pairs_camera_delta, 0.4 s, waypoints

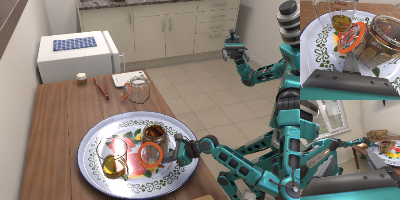R 430 -207 1244, -13 60 -79, -99 -2 14, 94. L 52 244 1026, -79 39 47, 22 -54 81, 0. Camera 821, -1 -83 -55

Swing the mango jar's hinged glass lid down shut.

R: position x=+0 y=+0 z=+0 | L: position x=-7 y=-8 z=-24 rotation rx=+0.1 ry=+0.0 rz=+0.0 grip=+52
